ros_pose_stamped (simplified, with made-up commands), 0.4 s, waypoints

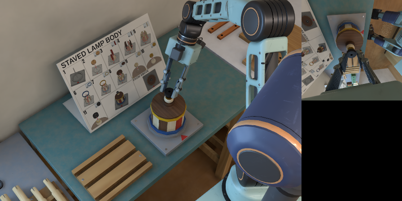R 456 -69 1018, -10 40 -91, -97 -26 0, 35. Base. Camera -162 518 2028, 48 -39 -78, -62 -78 1
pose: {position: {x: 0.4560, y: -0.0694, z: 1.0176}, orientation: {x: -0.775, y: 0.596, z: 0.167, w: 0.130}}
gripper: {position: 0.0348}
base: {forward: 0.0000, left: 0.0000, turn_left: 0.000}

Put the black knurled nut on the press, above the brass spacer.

pose: {position: {x: 0.4568, y: -0.0700, z: 1.0176}, orientation: {x: -0.775, y: 0.596, z: 0.166, w: 0.130}}
gripper: {position: 0.0498}
